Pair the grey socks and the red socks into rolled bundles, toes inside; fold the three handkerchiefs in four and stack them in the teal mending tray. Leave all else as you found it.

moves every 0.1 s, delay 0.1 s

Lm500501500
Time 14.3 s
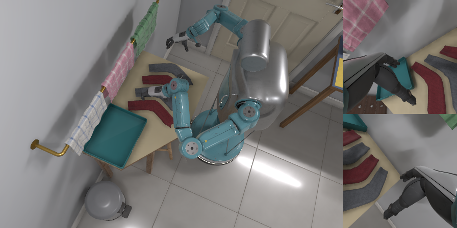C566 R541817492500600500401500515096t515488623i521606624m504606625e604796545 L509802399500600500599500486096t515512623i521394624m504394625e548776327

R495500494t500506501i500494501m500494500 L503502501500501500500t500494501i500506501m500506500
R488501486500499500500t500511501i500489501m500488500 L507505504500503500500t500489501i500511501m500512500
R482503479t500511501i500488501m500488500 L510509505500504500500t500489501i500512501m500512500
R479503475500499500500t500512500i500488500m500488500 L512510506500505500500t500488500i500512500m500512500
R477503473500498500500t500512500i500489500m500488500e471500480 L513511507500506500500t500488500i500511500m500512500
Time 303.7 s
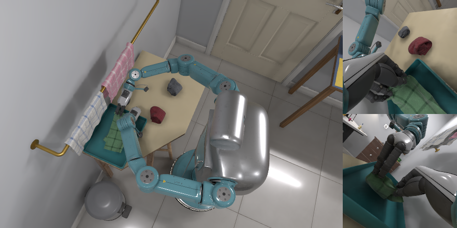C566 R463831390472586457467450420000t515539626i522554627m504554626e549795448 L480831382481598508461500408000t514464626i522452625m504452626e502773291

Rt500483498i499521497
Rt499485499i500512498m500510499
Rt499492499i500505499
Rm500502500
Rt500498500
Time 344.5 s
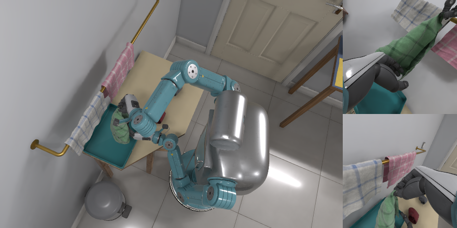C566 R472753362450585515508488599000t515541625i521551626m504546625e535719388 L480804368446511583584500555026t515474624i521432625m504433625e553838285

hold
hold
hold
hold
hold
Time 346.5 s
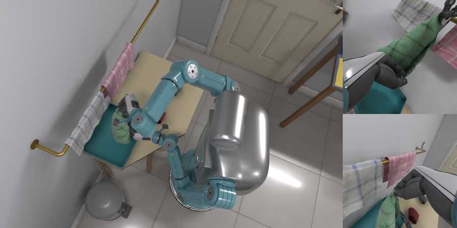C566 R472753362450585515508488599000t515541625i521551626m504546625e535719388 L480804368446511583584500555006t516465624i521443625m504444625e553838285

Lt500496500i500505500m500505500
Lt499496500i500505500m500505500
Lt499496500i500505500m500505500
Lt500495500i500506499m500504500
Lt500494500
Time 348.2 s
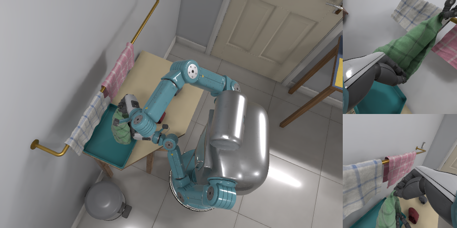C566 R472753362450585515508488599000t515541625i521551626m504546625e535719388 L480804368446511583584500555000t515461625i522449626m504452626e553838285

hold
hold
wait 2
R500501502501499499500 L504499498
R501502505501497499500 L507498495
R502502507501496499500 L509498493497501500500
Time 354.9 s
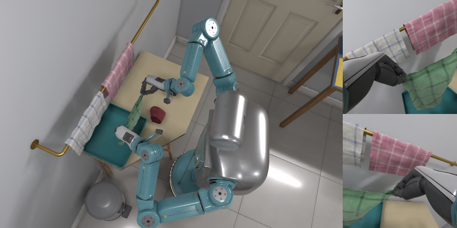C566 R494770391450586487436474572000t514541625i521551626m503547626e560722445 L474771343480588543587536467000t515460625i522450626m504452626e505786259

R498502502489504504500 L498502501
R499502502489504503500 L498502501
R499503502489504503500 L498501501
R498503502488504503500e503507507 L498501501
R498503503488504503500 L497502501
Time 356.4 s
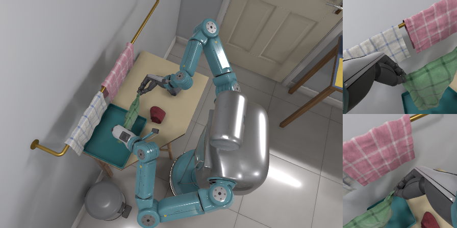C566 R491774393431554452457523587000t515541625i521551626m503546626e565737457 L470774344480588543587536467000t515460625i522450626m504452626e505788260

R498504501486504500500e493542511 L497503501
R497504502485504500500e494546509 L497503501e500501500
R498504502485504499500e495547506 L497502501
R497504503486504499500e495545502 L497501501
R497504502486504499500e495544499 L497502501
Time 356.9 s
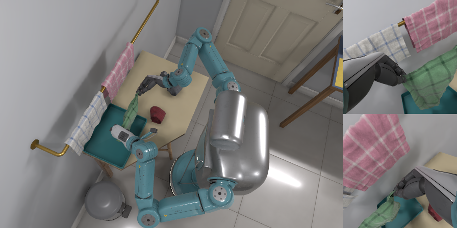C566 R490775393428541444463546581000t515541625i521551626m504546626e562758462 L469775345480588543587536467000t515460625i522450626m504452626e505789260

R498504501485504499500e496543497 L497503501
R498503501485504498500e496542494 L497502502
R497503501486504498500e496539492 L498501502
R497503501486503498500e497538490 L498502501
R498504501486503497500e497536488 L497503501
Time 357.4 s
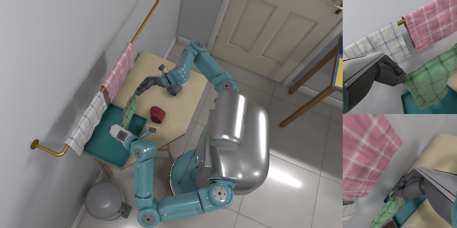C566 R488776394425528441470566569000t515541625i521551626m504546625e560780460 L468776346480588543587536467000t515460625i522450626m504452626e505789260

R498504501486504497500e496534486 L497502501
R497503501486504497500e496532484 L498501501
R497503501487503497500e495531482 L498502501
R498503501487503496500e495529480 L497502501
R498503501487503496500e494526479 L497502501
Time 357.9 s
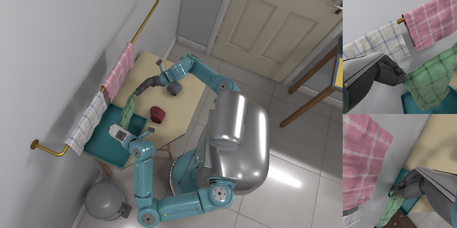C566 R487778395423517439478583552000t515541625i521551626m504546625e558798452 L466777347480588543587536467000t515460625i522450626m504452626e505790261

R498502500488503496500e494524478 L498501501
R498503500488503495500e493522476 L498502501
R498503501488503495500e493520476 L498502501
R498503501489503495500e492519475 L498502501
R498502500489503496500e491516474 L498501501
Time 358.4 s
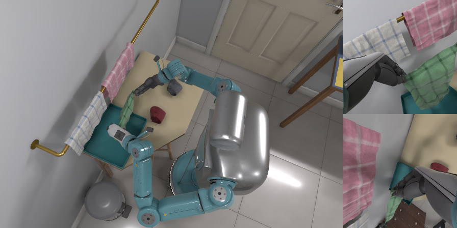C566 R486779395420510440487594532000t515541625i521552626m504546625e554810441 L465778347480588543587536467000t515460625i522450626m504452626e505790261

R498502500490502496500e492514474 L498501500
R498502500490502495500e492512475 L499501500
R498502501490502495500e491509475 L499501501
R498502501491502495500e492508476 L498502501
R498502501492502496500
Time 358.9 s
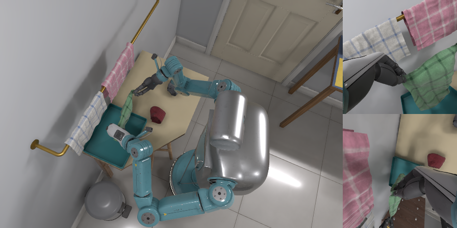C566 R485780396419505442496599514000t515541625i521552626m504546625e550817428 L464778348480588543587536467000t515460625i522450626m504452626e505790261

R498501500
Re499502495
R500501500500500500500
R500500500
hold
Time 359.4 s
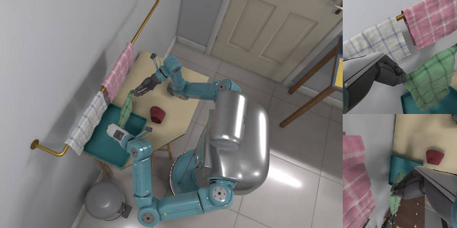C566 R484780396418504443499600509000t515541625i521552626m504546625e548819422 L464779348480588543587536467000t515460625i522450626m504452626e506790261

hold
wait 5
R501498499504500502500 Lt501490497i498506498m500501499
R501496499509499504500 Lt501504499i499491501m499488500
R501495499511498505500e501491518 Lt500519500i500481501m500477501
R501495499512498505500e504489524 Lt501522500i500477500m500475501
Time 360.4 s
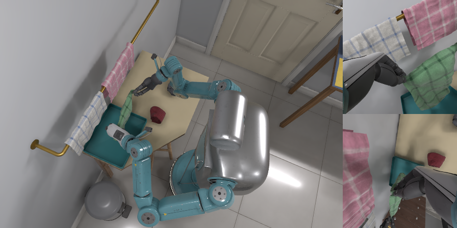C566 R484779395419506442495598517000t515541625i521552626m504546625e548818424 L464779348480588543587536467000t515461625i521447626m504447625e506790261

R501495499512497506500e503489520 Lt500520500i500481499m500485500
R500494498513497506500 Lt500510499i500488498m500490499
R500495498513497506500 L499501497501499499500
R500494499514497505500 L499500495
R501494499515497505500 L499501493502498499500m500499500
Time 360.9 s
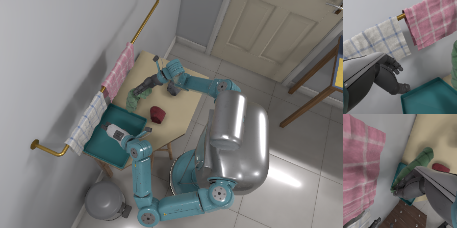C566 R485777395420512440484591539000t515541625i521551626m504546625e549813432 L464779347480588544588535468044t515483624i521424625m504424625e506790261

R500494498515497505500 L499500492503498499500
R500494498515497505500 L499501491503498498500
R500493498516497504500 L499502491503498498500
R501493499516497504500 L500502491503497498500
R501493498516496504500 L500502490503497498500
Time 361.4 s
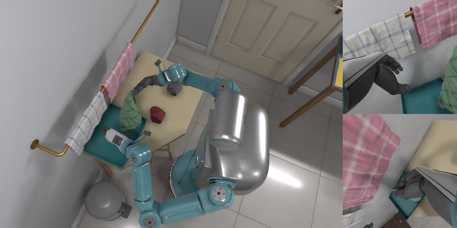C566 R485774394422523441475575562000t514541625i521551626m504546625e546806437 L463779343481586547590534473045t515484624i521423625m504423625e507792258

R500493498517496503500 L500503490503497498500
R500493497517496502500e494477511 L501503491504497498500
R500493497517496502500e496473514 L501503491504497498500
R501492498517496502500e497472514 L502504491504497498500
R500492498518495501500e496471512 L502505491504497498500
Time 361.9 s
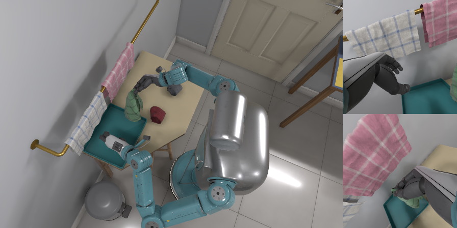C566 R485771393425537445467551579000t514541625i521551626m504546625e544796442 L463781338482584552593532480045t515484624i521423625m504423625e509795254

R500492497518495500500e496469511 L502505491504497497500
R500493497517495500500e497468509 L503506491504497497500
R500492497517495500500e498468507 L504507492505497498500
R500492498517495499500e498468505 L504508492505496498500
R500492497517495498500e498468504 L505507493505496497500
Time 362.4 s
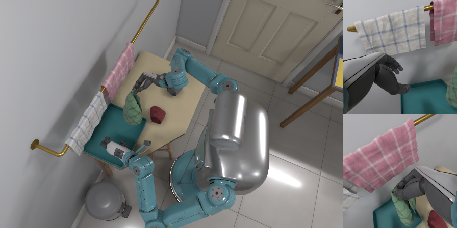C566 R485767391430554454460524589000t514541625i521551626m504546625e542780447 L465784334482580557595530488045t515484624i521423625m504423625e513800250

R500493497517495498500e498468501 L506508494504497497500
R500493497517495498500e498469499 L506509494504497498500
R500492497517495497500e498471498 L507510494504496497500
R500492497517495496500e498471496 L507510495505496497500
R500492497516495496500e499472495 L508510497505497498500
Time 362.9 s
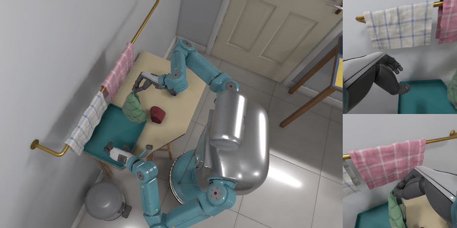C566 R485764390437570467453498588000t514541625i521551626m504546625e541764448 L468788330482576562597525497045t515484624i521423625m504423625e518805246

R500493496516495496500e499475495 L508511497504497498500
R500493496515494495500e499477493 L508511497504497497500
R500494496515494495500e499479493 L509512498504497497500
R499494496515495495500e499479493 L509512499504497498500
R499493496514495495500e501477492 L509511499504497498500e508506498
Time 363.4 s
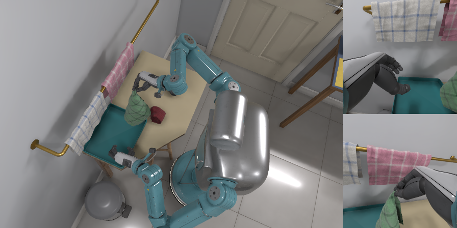C566 R486761389446583484443479580000t513541625i521551626m504546625e540751445 L473794329482572567598521504045t515484624i521423625m504423625e523811244

R500493497513495494500e503476493 L510511499504497498500e512511497
R500494497513495494500e504477494 L511513499504497498500
R499494497513495494500e504476491 L510512500504497498500
R500495496512495493500e505477492 L510511501504497498500
R500494497511495493500e507477493 L509511501503498498500
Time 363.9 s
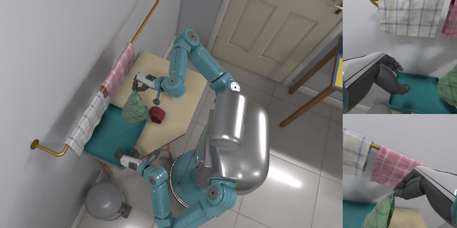C566 R486758388457590500434468568000t513541625i521551626m504546625e541738440 L478800329480567571598517511045t515484624i521423625m504423625e530816242

R499494497511495494500e507478492 L509511501503498498500
R499495497510495494500e506480491 L509510502503498498500
R499496497510495494500e506481490 L509509502503498498500
R500496498509495494500e507482491 L508509502502498498500
R500496497508496494500e507483491 L507508501502498499500
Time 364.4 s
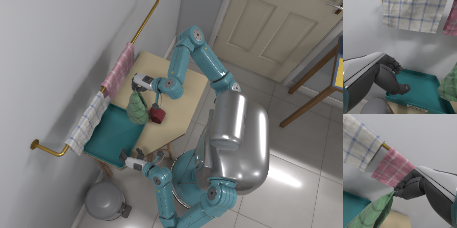C566 R486756387468593515424465555000t513541625i521551626m503547626e544727436 L482805330480564574598512516045t515484624i521423625m504423625e536821242

Re505489494 L504505501
R500499499502499499500
hold
hold
hold
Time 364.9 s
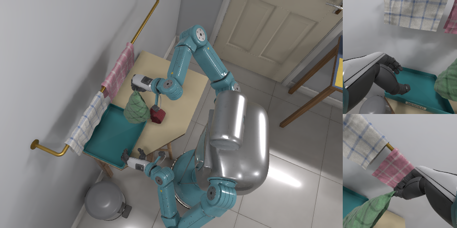C566 R486755387471594519421465551000t513542625i521551626m503547626e546722433 L484807330479563575598512517045t515484624i521423625m504423625e538823242

hold
hold
hold
hold
hold
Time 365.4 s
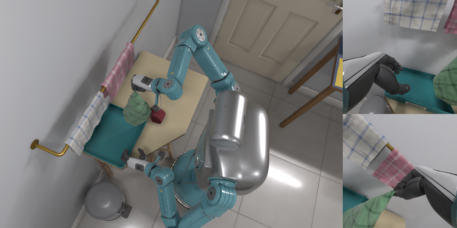C566 R486755387471594519421465551000t513542625i521551626m503547626e546723433 L484807330479563575598512517045t515484624i521423625m504423625e538823242

hold
hold
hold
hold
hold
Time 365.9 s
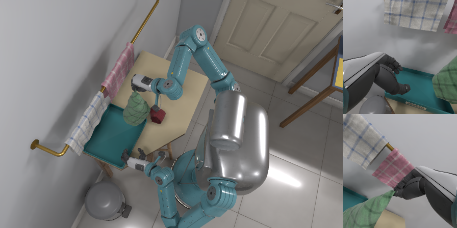C566 R486755387471594519421465551000t513542625i521551626m503547626e546723433 L484807330479563575598512517045t515484624i521423625m504423625e538823242

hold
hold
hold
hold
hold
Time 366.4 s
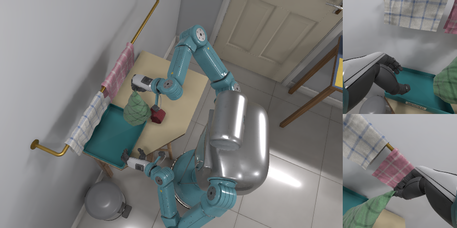C566 R486755387471594519421465551000t513542625i521551626m503547626e546723433 L484807330479563575598512517045t515484624i521423625m504423625e538823242

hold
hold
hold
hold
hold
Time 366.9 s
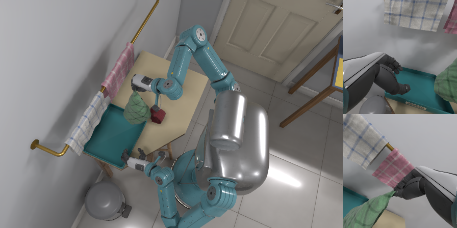C566 R486755387471594519421465551000t513542625i521551626m503547626e546723433 L484807330479563575598512517045t515484624i521423625m504423625e538823242

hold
R500500500497502502500e504496501
R499501500493503505500e508493502
R499501500492504507500
R500502499491504507500
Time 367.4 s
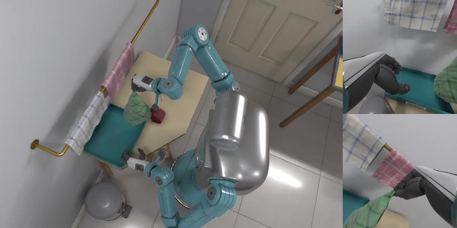C566 R485755386467593514424465555000t513542625i521551626m503547626e548721433 L484806330479563575598512517045t515484624i521423625m504423625e538823242

R499503499490504507500
R499502499490504507500
R499502499489505507500
R500502499489505507500
R499502499488504508500
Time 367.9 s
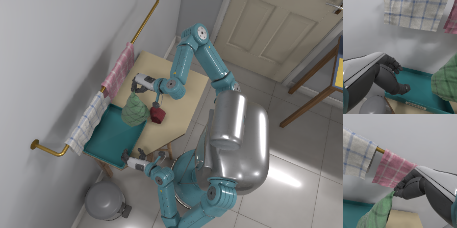C566 R485756385456590501434467567000t513542625i521551626m503547626e548723436 L484807330479563575598512517045t515484624i521423625m504423625e538823242

R499503499488504507500
R499504499487504507500e502505507
R499503499486504507500
R499502500486505507500
R499503499485504506500
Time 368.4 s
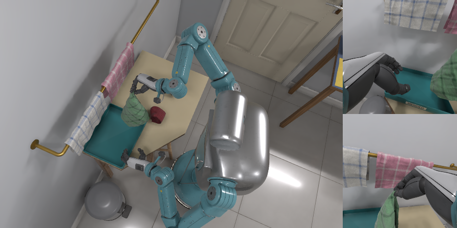C566 R484757384443581485443475579000t514541625i521551626m503547626e549727440 L484806330479563575598512517045t515484624i521423625m504423625e538823242

R499504499485504506500
R499504499484504506500
R498504499484504505500
R498504499484504505500
R498504499483504504500
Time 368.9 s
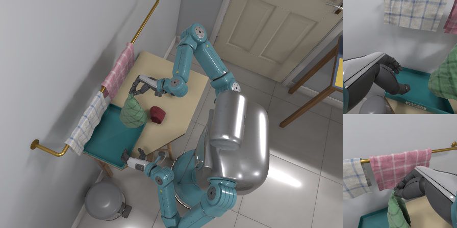C566 R482759383433567468452493587000t514541625i521551626m504546626e549733444 L484807330479563575598512517045t515484624i521423625m504423625e538823242

R498504499482503504500
R498504498482503504500
R498504499483503503500
R498504498482503502500
R498504497482502502500e495527507
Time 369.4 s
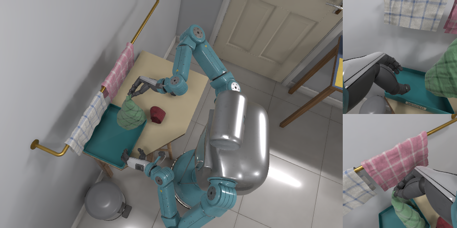C566 R481760382426550454457518588000t514541625i521551626m504546626e549740448 L484807330479563575598512517045t515484624i521423625m504423625e538823242

R498504497482502502500e488546506
R498505498482502501500e484556500
R498504499481503500500e486557496
R498505498481502500500e488556492
R497504498482502500500e491551489
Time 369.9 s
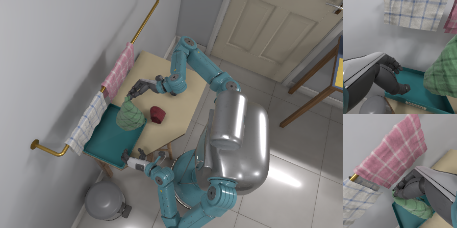C566 R480761380423530444460545579000t514541625i521551626m504546625e543762450 L484807330479563575598512517045t515484624i521423625m504423625e538823242

R498504498482502499500e492548484
R498503497482502498500e494544484
R497504497482501498500e496542481
R497504497482501498500e498539480
R498504498482501497500e499536478
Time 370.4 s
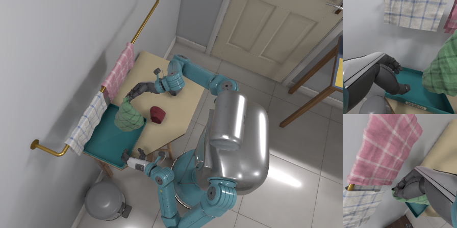C566 R479763379422512438463570561000t514541625i521551626m504546625e539786442 L484807330479563575598512517045t515484624i521423625m504423625e538823242

R498503497483501496500e498532476
R498503497484501496500e498529475
R498503497484501496500e499526474
R498504498485500496500e500524474
R498503498485500495500e500521474
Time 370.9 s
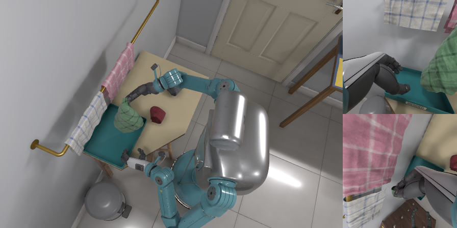C566 R478764378422498438469587537000t514541625i521551626m504546625e538803430 L484807330479563575598512517045t515484624i521423625m504423625e538823242

R498503497486500495500e500518473
R498502497486500495500e499515473
R498502497487500495500e499513473
R498502497487500495500e499510473
R498502498489500495500e499508476
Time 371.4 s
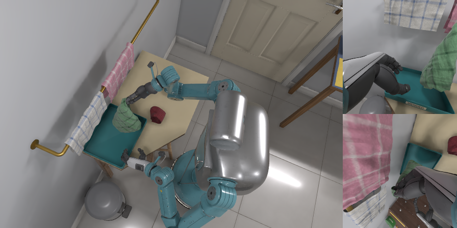C566 R476765376421489439476596514000t514541625i521551626m504546625e538812416 L484807330479563575598512517045t515484624i521423625m504423625e538823242

R499502499493500497500
hold
hold
hold
hold
